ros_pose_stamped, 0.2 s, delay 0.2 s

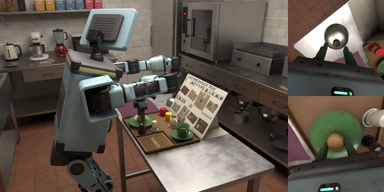R 317 49 51, -1 0 -100, 0 -100 0, 52. L 661 260 122, 0 0 -100, -71 -71 0, 50. Base. Camera -142 -1288 742, 32 88 -36, 94 -35 -3
right_pose: {position: {x: 0.3171, y: 0.0486, z: 0.0511}, orientation: {x: -1.000, y: 0.001, z: 0.003, w: 0.000}}
right_gripper: {position: 0.0516}
left_pose: {position: {x: 0.6612, y: 0.2596, z: 0.1215}, orientation: {x: -0.923, y: 0.384, z: 0.000, w: 0.001}}
left_gripper: {position: 0.0500}
base: {forward: 0.0000, left: 0.0000, turn_left: 0.000}

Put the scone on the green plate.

right_pose: {position: {x: 0.3167, y: 0.0486, z: 0.0463}, orientation: {x: -1.000, y: 0.001, z: 0.003, w: 0.001}}
right_gripper: {position: 0.0504}
base: {forward: 0.0000, left: -0.0001, turn_left: 0.000}
